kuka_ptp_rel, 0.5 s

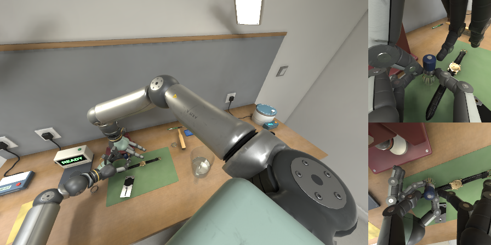R joints 100 2 -125 64 -61 23 -79, 631 -45 78, 1 0 -100, -58 -81 -1, 34, tips 0 -27 145, 23 102 129, 0 25 147, -23 100 132. L joints 32 17 -30 72 -56 -2 107, 629 -39 43, 28 -87 -40, -96 -29 -6, 20, tips 0 19 144, 23 -78 145, 0 -19 147, -23 -78 145. Torso joints 836. Base. Head -39 41. Camera 123 -52 670, 58 -47 -66, -63 -78 0

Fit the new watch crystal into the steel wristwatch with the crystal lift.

R: PTP_REL {A1 0.11, A2 -0.54, A3 -1.12, A4 -0.26, A5 0.85, A6 0.77, A7 -3.91}
L: PTP_REL {A1 0.01, A2 -0.07, A3 -0.13, A4 -0.63, A5 0.15, A6 0.31, A7 -0.48}
L: GRIP(4.7)
